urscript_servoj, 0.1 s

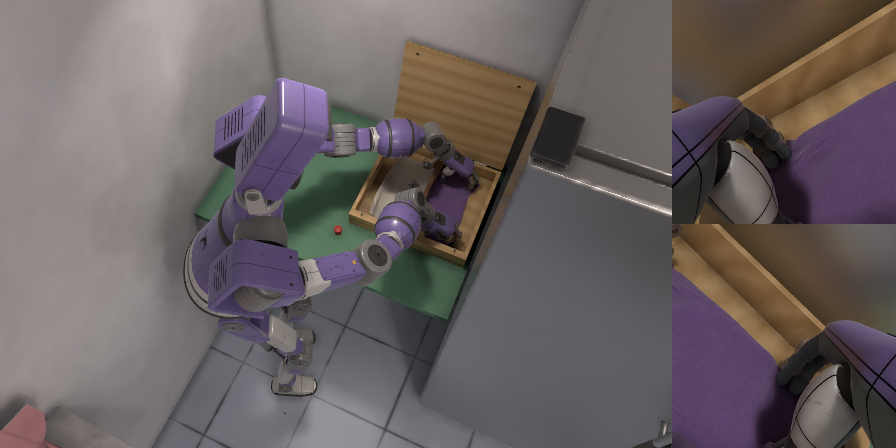R joints 70 -16 -93 43 22 -68 92, 517 140 23, 1 0 -100, 97 -23 1, 56, tips 15 11 124, 24 83 125, 6 83 125, -10 40 66. L joints 52 27 -19 48 52 -49 -31, 596 322 23, 0 0 -100, -95 31 0, 63, tips 15 -7 125, 24 -85 125, 6 -85 125, -10 -40 66. Torso joints 511. Base. Camera 187 -711 1687, 1 48 -88, 100 -5 -2
servoj([1.2261, -0.2750, -1.6205, 0.7471, 0.3902, -1.1820, 1.5975]) # right
rq_move(105) # right
set_thumb([0.015, 0.011, 0.124]) # right
set_index([0.024, 0.083, 0.125]) # right
set_middle([0.006, 0.083, 0.125]) # right
set_ring([-0.010, 0.040, 0.066]) # right
servoj([0.9033, 0.4761, -0.3328, 0.8342, 0.9014, -0.8588, -0.5497]) # left
rq_move(87) # left
set_thumb([0.015, -0.007, 0.125]) # left
set_index([0.024, -0.085, 0.125]) # left
set_middle([0.006, -0.085, 0.125]) # left
set_ring([-0.010, -0.040, 0.066]) # left
set_torso([0.511])
set_base([0.000, 0.000, 0.0000])

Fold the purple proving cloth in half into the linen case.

servoj([1.2281, -0.2747, -1.6195, 0.7481, 0.3913, -1.1838, 1.5969]) # right
rq_move(106) # right
set_index([0.024, 0.082, 0.125]) # right
servoj([0.9043, 0.4770, -0.3335, 0.8350, 0.8992, -0.8622, -0.5475]) # left
rq_move(83) # left
set_thumb([0.015, -0.008, 0.125]) # left
set_index([0.024, -0.088, 0.125]) # left
set_middle([0.006, -0.087, 0.126]) # left
set_torso([0.510])
set_base([0.000, 0.000, 0.0001])
